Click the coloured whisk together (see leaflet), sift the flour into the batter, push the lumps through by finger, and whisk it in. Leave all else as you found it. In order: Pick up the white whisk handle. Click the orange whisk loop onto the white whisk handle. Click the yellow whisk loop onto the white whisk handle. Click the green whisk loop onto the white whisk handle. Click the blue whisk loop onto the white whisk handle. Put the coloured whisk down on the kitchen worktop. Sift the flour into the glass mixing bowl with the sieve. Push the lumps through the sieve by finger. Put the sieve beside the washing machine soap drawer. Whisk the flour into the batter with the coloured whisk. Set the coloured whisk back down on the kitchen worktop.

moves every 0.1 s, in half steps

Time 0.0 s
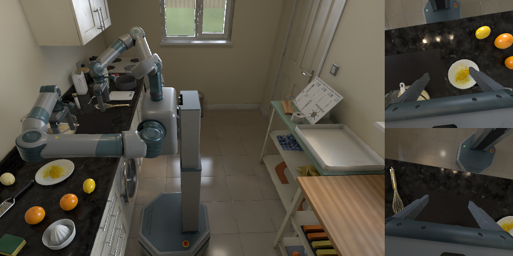C535 R353687580500600500505500400128e410585633 L330685489500600500505500400128e353632409

R502498498 L502498498
hold
R496496502498506502500
R488492508496514504500
R478486518492524508500
R469480529486534512500
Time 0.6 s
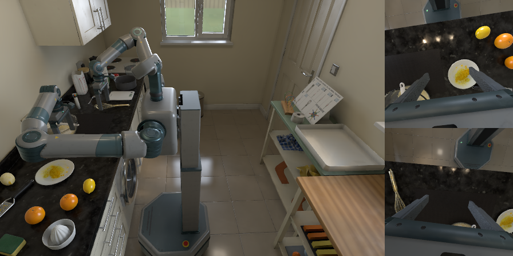C535 R350686582497600497496496400128e412586634 L330685489500600500505500400128e353632409

R457476539482544514500e539522535
R449472549478552516500e545528539
R441470561474560519500e549534541
R436468573468568521500e555546549
R432466585464574521500
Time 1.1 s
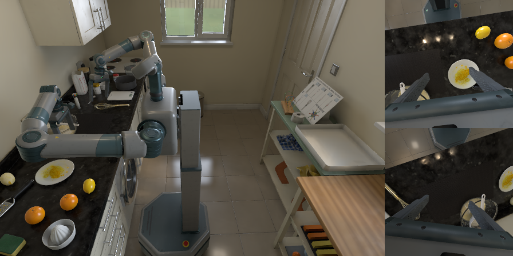C535 R337680595479596481455474415128e424593644 L330685489500600500505500400128e353632409

R430468598458580521500
R430474608454582519500
R430482616448584517500
R431490622444584515500
R433500623440584513500e535604543
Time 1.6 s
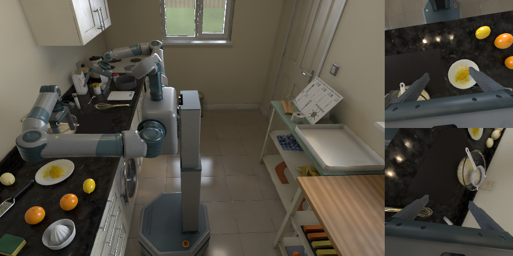C535 R321675620451581468422443473128e436612657 L330685489500600500505500400128e353632409

R435512619436582511500e525614539
R436524613434578509500e515618534
R438536605434572505500e501618526
R436546595434568503500e488614518
R436554581436562501500e476612513
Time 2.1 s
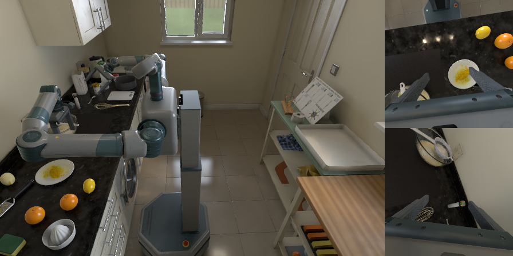C535 R306683644429561465430446547128e439637664 L330685489500600500505500400128e353632408

R435558567438556501500e468604505
R435558551442550501500e464600499
R437558539446546499500e456592497
R439554527452540499500e456584491
R440548515456534499500e450568489
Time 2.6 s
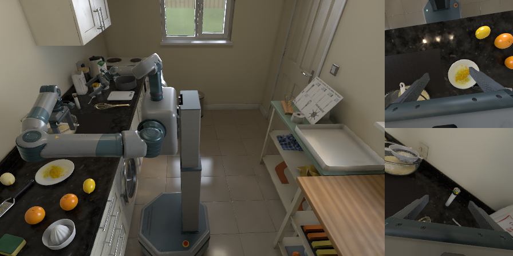C535 R291696655418548469454477586128e432657664 L330685489500600500505500400128e353632408

R446544507462528499500
R452534501468522499500
R460528499474518499500
R470520497480514498500
R480512496486510500500e478520490
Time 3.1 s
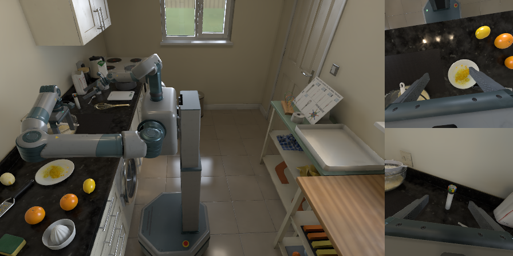C535 R281704655414543471467498595128e423668661 L330685489500600500505500400128e353632408

R490504496e484508494
hold
R500498498500502500500
hold
hold
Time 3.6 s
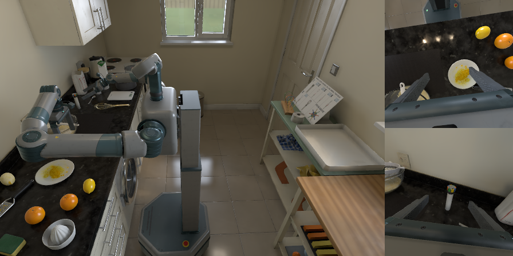C535 R279704655414542472469500595128e422668661 L330685489500600500505500400128e353632408

hold
R504496498
hold
R506494498
R506494496
R506494496
hold
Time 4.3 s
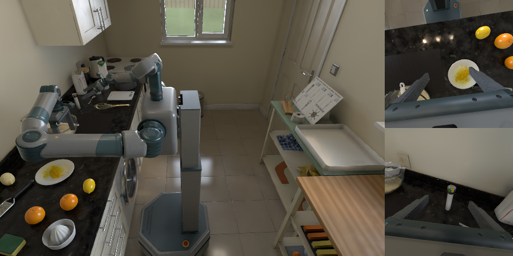C535 R280704655414542472469500595128e423667661 L330685489500600500505500400128e353632408

hold
hold
R490502496500500500476
R476508495500500500460
R454520489500498500460
R438526485500498500460
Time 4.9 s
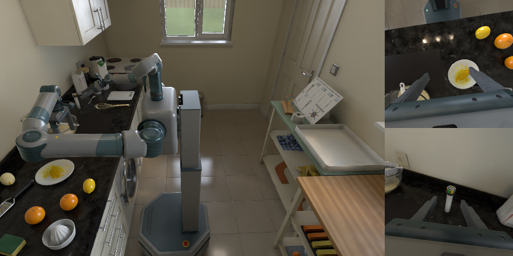C535 R274706654414542471469500595062e418671659 L330685489500600500505500400128e353632408

R432530481500500500470
R436528481
R450522483
R464516487
R478508490
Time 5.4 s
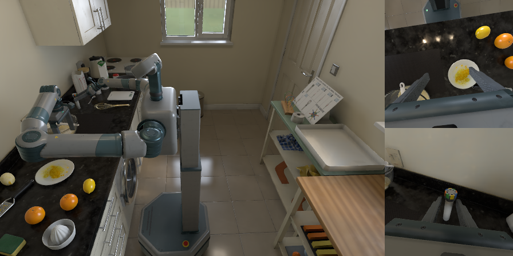C535 R262712650414542471469501595047e404679652 L330685489500600500505500400128e353631408

R488504494 L504498498
hold
hold
hold
R504496498500500500460
R504496498500500500460
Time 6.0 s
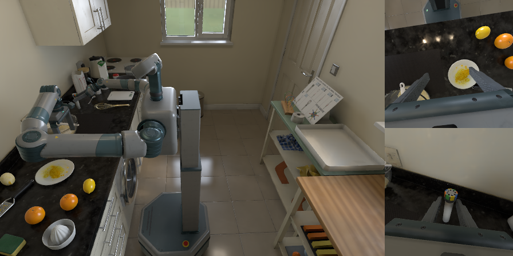C535 R261713650414542472469500595047e402680651 L330685489500600500505500400128e353631408

R502496498500500500460
R502496498500500500490
R502496498500500500490
R502496498500500500490
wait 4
R504492498 L502494498
R504480498e494486496 L502482498e498486504
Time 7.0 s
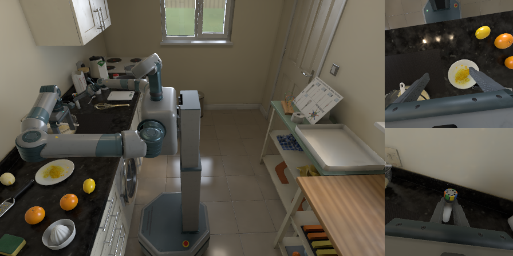C535 R261713650414543472469501595024e402680651 L330685489500600500505500400128e353631408

R504460498e494468496 L502462498e498468504
R504442498e492452496 L504444498e498452504
R504432498e492446496 L504436498e500444504
R504434498e492448496 L504438498e500446504
R502440498e492450496 L502444498e498450504
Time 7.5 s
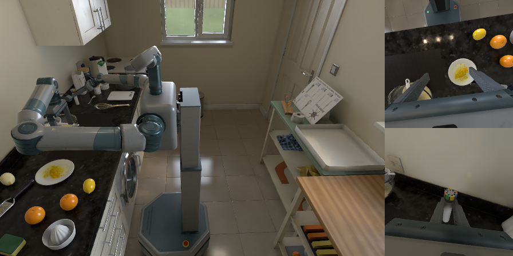C535 R261702650414543472469501595024e403670651 L330673489500600500505500400128e353621409

R502450496e492456494 L502454498e498456504
R502464496e492464492 L502466498e498464502
hold
hold
hold
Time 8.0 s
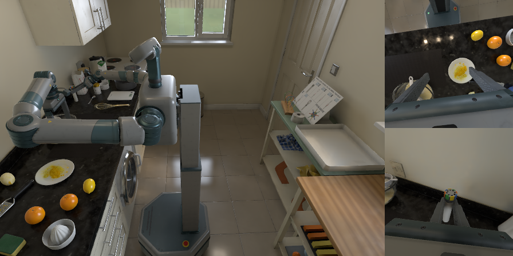C535 R261696650414543472469501595024e402662651 L330667489500600500505500400128e353614408

hold
hold
hold
R504484498
R504470498
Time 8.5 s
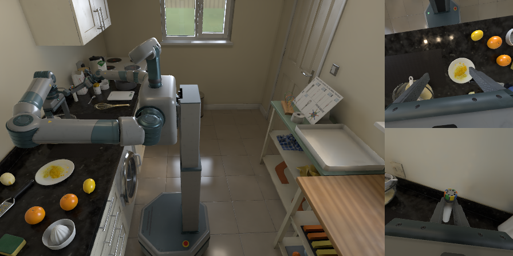C535 R261695650414542472469501595024e403662651 L330667489500600500505500400128e353614408

R508450492502498500500
R514436482500496500500
R529436457500488500500
R545444435500482500500
R560456413500476502500
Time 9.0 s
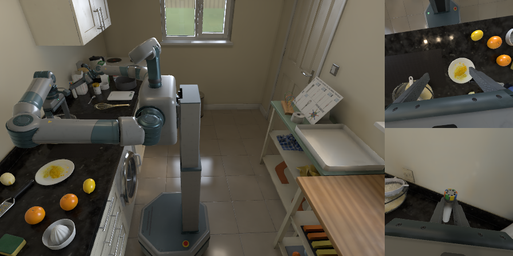C535 R266683642416543466462500593024e406656654 L330667489500600500505500400128e353614408

R570464400500472502500
R578472392500470500500
R580474388500468500500
R580478388500466500500
R580484388500466500500
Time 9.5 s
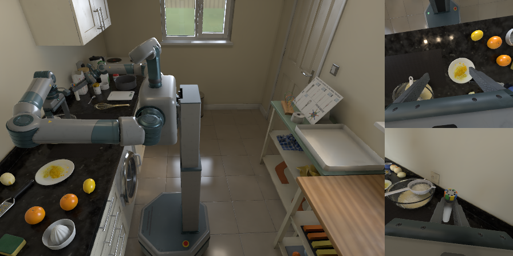C535 R282678619426543448443499582024e417651659 L330667489500600500505500400128e353614408

R580488388498468500500
R582490386498468498500
R584492388500468498500
R584492388500466500500
R582492388500466500500
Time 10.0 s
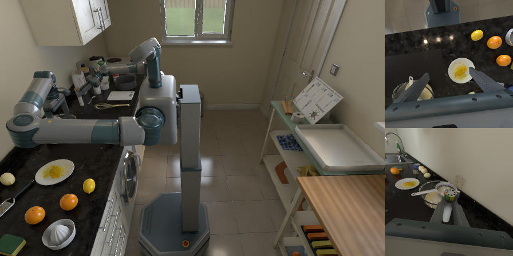C535 R300676596440543432425500566024e423648661 L330667489500600500505500400128e353614408

R582492388498468500500
R582494390500468500500
R584494390500468500500
R584492390500468500500
R584492392498468500500
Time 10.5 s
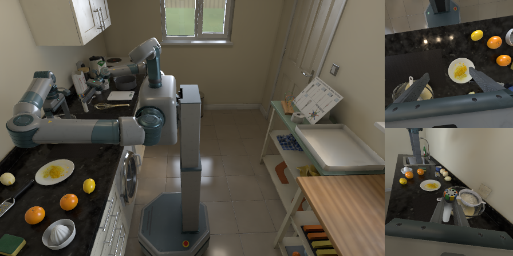C535 R318676572458543420412500547024e424648662 L330667489500600500505500400128e353614409

R580492396498468500500e478516492
R576492402500470500500
R560494423500476500500
R543494445500484500500
R525496469
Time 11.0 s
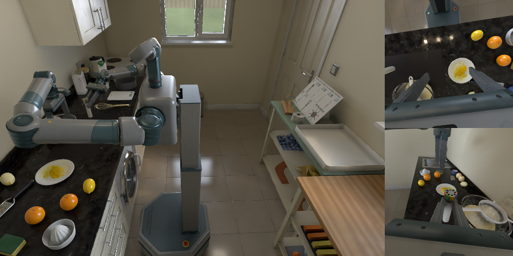C535 R331675555473543414405500530024e421650660 L330667489500600500505500400128e353614409

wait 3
R502498498
hold
hold
R502498498
R502500496
hold
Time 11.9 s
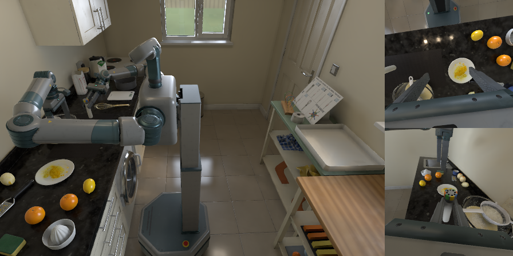C535 R332675554473543414404500530024e420651660 L330667489500600500505500400128e353614409

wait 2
R502496498
B499501502
B497502505
B495503509
B493504513
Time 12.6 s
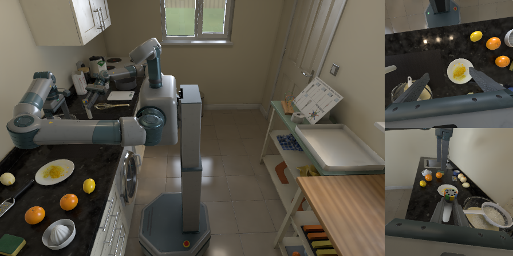C535 R332675552474543413404500529024e419651659 L331667488500600500506500400128e356614406

B491506516
B489507520
B487508523
B485509527
B483510531
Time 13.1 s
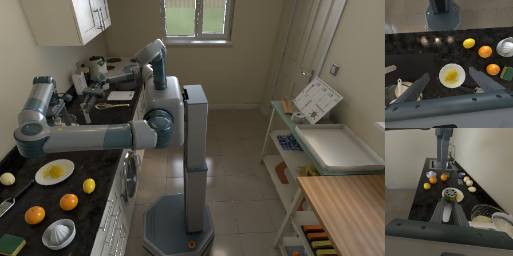C535 R335675536482543412402500520024e413651651 L339667472500600500515500401128e370614394

B481511534
B479513537
B477514541
B475514545
B474515548
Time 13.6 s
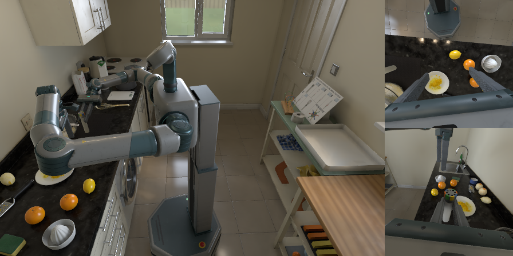C535 R343675510495543410400500506024e403651635 L357667447500600500529500404128e399614375

B472517550
B470518553
B468518556
L506498498 B467518560
B465520562
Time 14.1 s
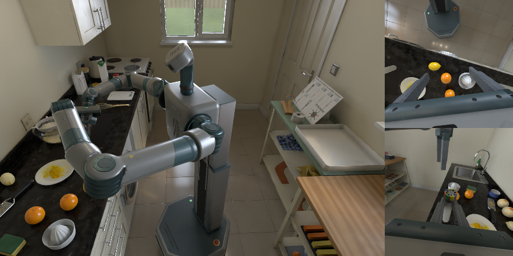C535 R361675476514543411401500485024e394651611 L388667418500600500548500412128e444614355

B464521564
R504498500 B462521567
B461521570
B459523572
B458524573
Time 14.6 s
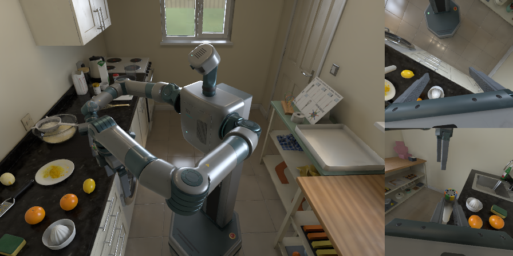C535 R393675441536543417408500460024e390651579 L433667390500600500569500428128e504614344

B457524575
B456524578
B455524580
B454524581
B454525582
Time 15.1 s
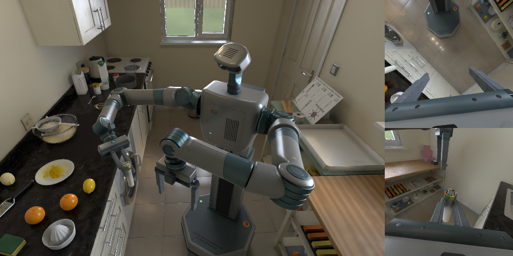C535 R434675413557543430422500437024e396651542 L486667376500600500586500448128e573614352

B453526583
B452526584
B451526586
B451527587
B450527587
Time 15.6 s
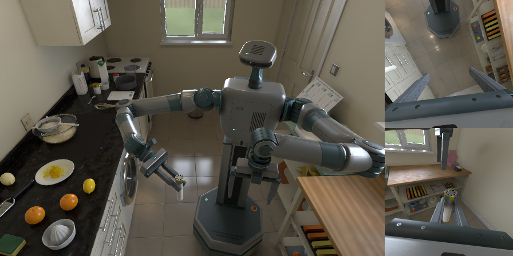C535 R490675396576543451446500416024e414651506 L552667377500600500598500478128e643614382

B450527587
B450526587
B450526588
B450527588
B450527588
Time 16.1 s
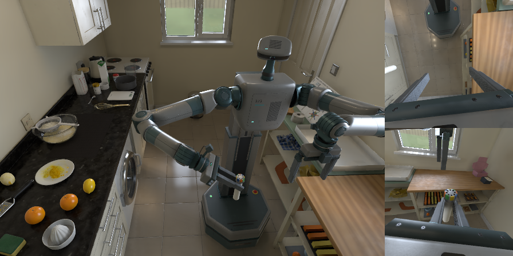C535 R558675399588543482480500402024e443651477 L622667404500600500599500515128e700614435

B450527587
B451527587
B451526586
B451526586
B452526585
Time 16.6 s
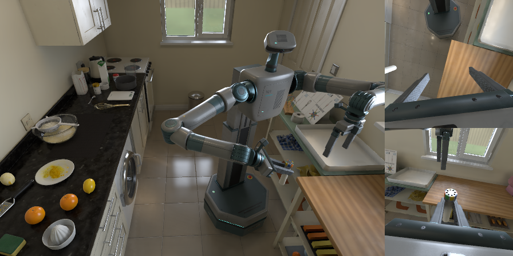C535 R614675423589543512513500401024e480651460 L674667448500600500589500546128e737614503

B453526583
B453525582
B454525581
B455524580
B456524578
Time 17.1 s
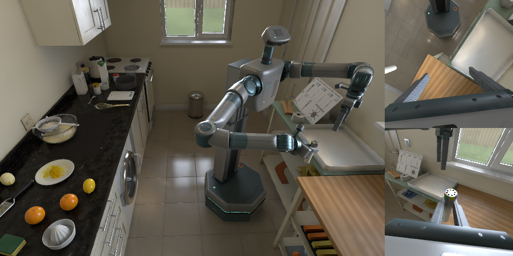C535 R657675461582543539543500410024e519651455 L706667504500600500570500571128e750614575

B457524576
B458523573
B459522571
B461522570
B462522568
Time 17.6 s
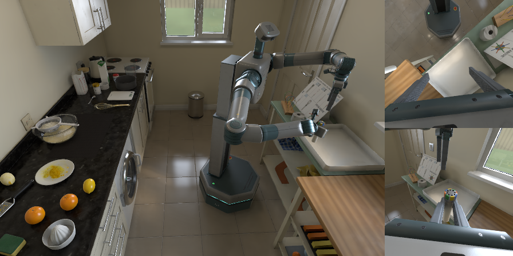C535 R684675505568543560566500425024e553651461 L719667559500600500548500588128e742614640

B464521565
B465520562
B467519559
B468518557
B470517554
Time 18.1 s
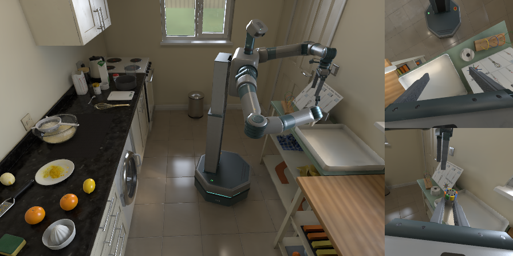C535 R697675547552543574582500442024e580651473 L719667607500600500526500597128e722614691

B471516551
B473515548
B475515544
B477514541
B479513538
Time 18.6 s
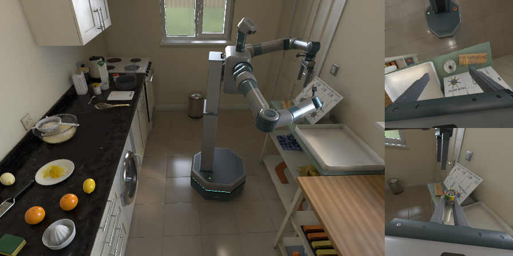C535 R699675579538543582591500457024e597651486 L710667643500600500509500600128e699614726

B481511535
B483510531
B485509527
B487508524
B489507521
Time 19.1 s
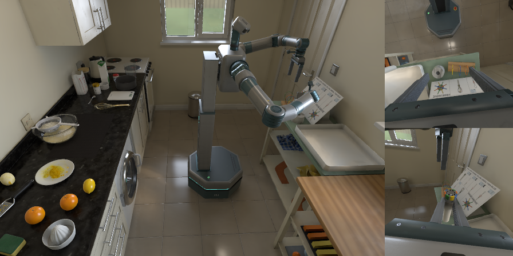C535 R698675599529543585594500467024e608651496 L702667663500600500498500600128e681614746

B491506517
B493505513
B495503509
B497502505
hold
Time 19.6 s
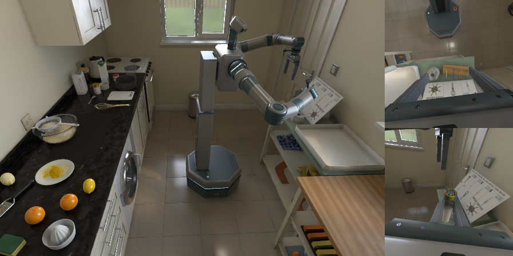C535 R697675609525543587596500472024e611651500 L698667673500600500493500600128e673614753

hold
hold
hold
hold
R492508514 L508506510500502500486
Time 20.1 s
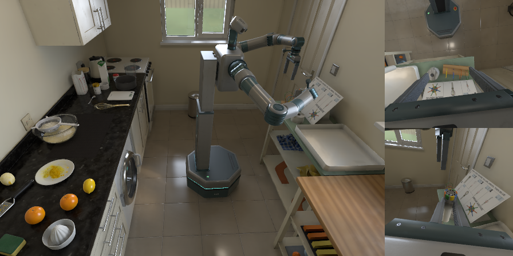C535 R697675609525543587596500472024e611651501 L698667673500600500493500600128e673614753

R489524526 L524516515500504500460
R481550548 L551534529500508500466
R475570569 L571546540500512500460
R468586585 L585558548500516500463
R466592591500502500500 L589564550500516498473
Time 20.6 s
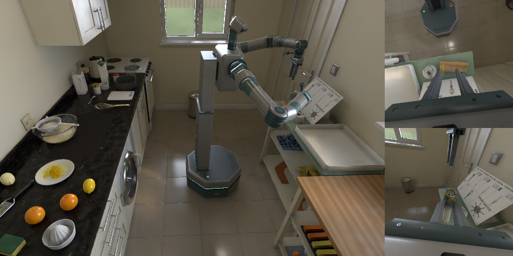C535 R694687619525543587596500472024e615657503 L710675679499600500500500600043e673620755

R464594591 L585574548500516498500
R462594591 L575584542500514496500
R462594591 L561598535500514498500
R464594591 L551608529500512498500
R464594593 L543610525500512498500
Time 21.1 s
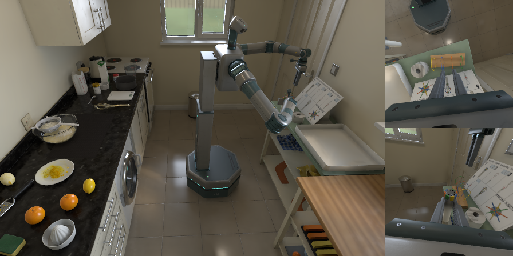C535 R686708639526543587596500472024e621673511 L726695688499600500511500599023e674632756

R464596591500502500500 L536606521500510496500
R466592589 L528584515498508496500
R468584583 L518560512
R473566567 L510530508500502498500
R481548546e499554542 L502512504
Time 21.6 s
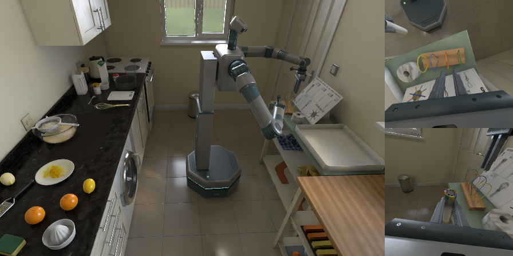C535 R679728658526542587596501471024e622696524 L732712692500600500516500599023e674642755

R489526524e503526524
Re504510510
hold
hold
hold
hold
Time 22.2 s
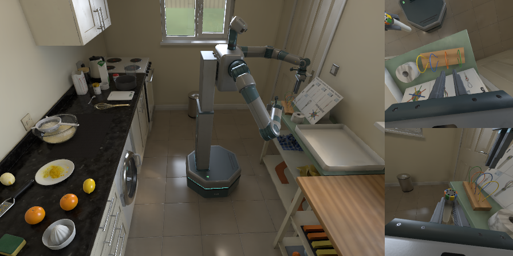C535 R678732661526543587596501471024e622699527 L732713692500600500516500599023e674642755

R498498502
L496498502
L494496504
hold
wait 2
L498512500
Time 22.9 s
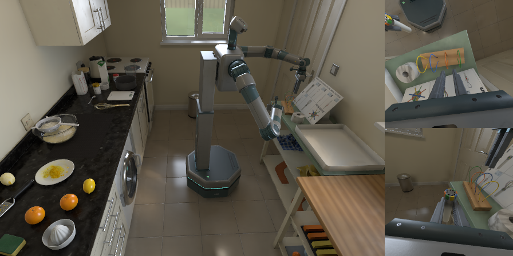C535 R678732661526543587596501471024e622699527 L732712692500600500516500599023e674642755

L498528500500502500500
L498552500
L498566500
L498568500
L498558502
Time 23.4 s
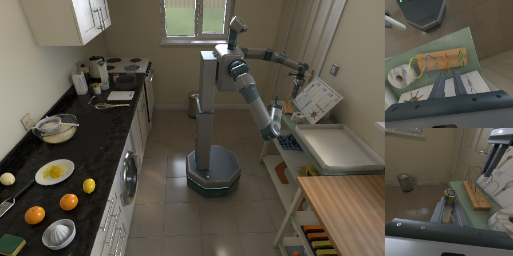C535 R678732661526543587596501471024e622699527 L732725692500600500517500599023e674648754

L498540502
L496522502
hold
L498502502
hold
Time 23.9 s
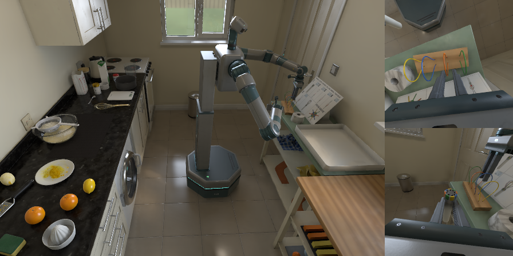C535 R678732661526543587596501471024e622699527 L732729692500600500517500599023e674651753

L498498502500500500477
hold
hold
hold
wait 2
L498490502
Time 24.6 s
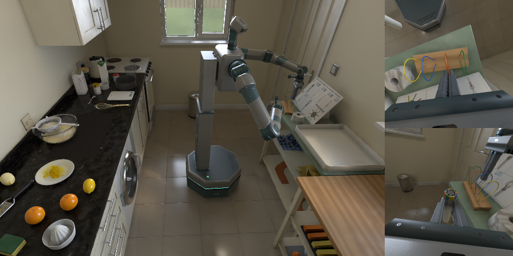C535 R678732661526543587596501471024e622699527 L732729692500600500517500599002e674651753

L498480502
L494462502
L488450502
L470442501
L448440499
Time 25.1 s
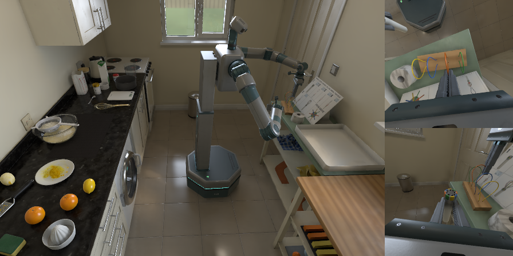C535 R678732661526543587596501471024e622699527 L729720692501600500517500599002e674647756

L426440492
L412440484500498502500
L411436464498496502500
L419434446500492502500
L428428428500492502500
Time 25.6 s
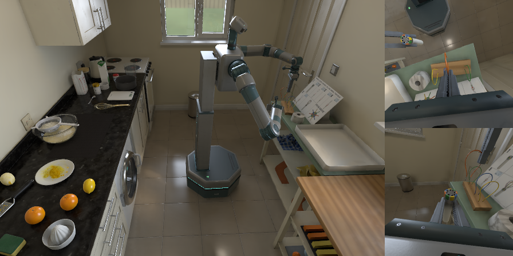C535 R678732661526543587596501471024e622699527 L712706684501600500514500599002e672640761

L432428419500492502500e519456452
L432432419500492502500
L428440420500490502500
L420458422498492500500
L414480426498492500500
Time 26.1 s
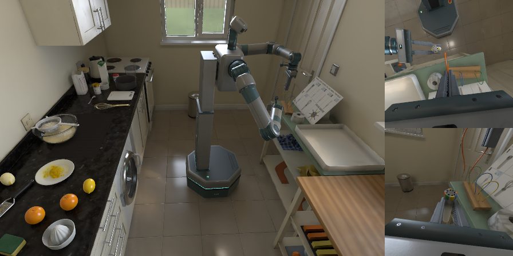C535 R678732661526543587596501471024e622699527 L697694666501600500507500600002e676631750

L417502438
L427516450500496502500
L449520467
L472516483
L488510494
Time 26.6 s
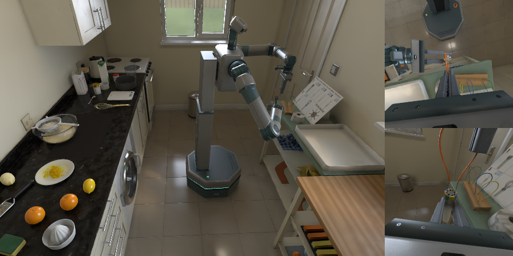C535 R678732661526543587596501471024e622699527 L685697657500600500505500600002e678633741

L494504500
hold
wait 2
L498502504
L498506506
L496508506
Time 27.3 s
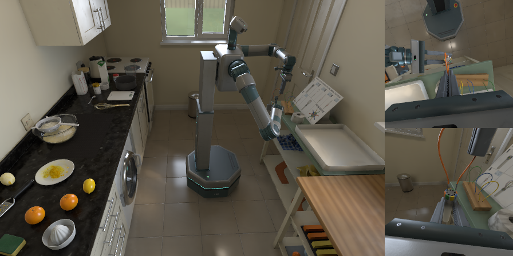C535 R678732661526543587596501471024e622699527 L685698657500600500505500600002e678634741

L496510504
L496510502
L498510502
L498510502
L498510502
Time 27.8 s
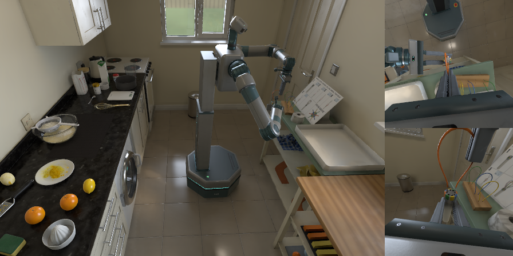C535 R678732661526543587596501471024e622699527 L685701657500600500505500600002e678635742

hold
hold
hold
L496506502
L496512502
